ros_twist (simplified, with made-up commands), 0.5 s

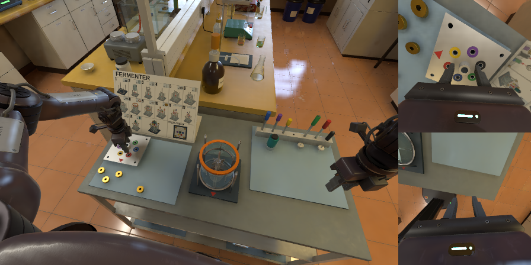R 431 -279 272, 0 0 -100, 36 -93 0, 34. L 499 488 48, 0 0 -100, 89 46 0, 49. Base. Camera 130 23 750, 60 18 -78, 29 -96 0

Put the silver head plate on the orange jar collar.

right_twist: {linear: {x: 0.000, y: 0.000, z: 0.000}, angular: {x: 0.00, y: 0.00, z: 0.00}}
right_gripper: {position: 0.034}
left_twist: {linear: {x: 0.000, y: 0.000, z: -0.008}, angular: {x: 0.00, y: 0.01, z: 0.00}}
left_gripper: {position: 0.009}
cmd_vel: {linear: {x: 0.000, y: 0.000}, angular: {z: 0.000}}
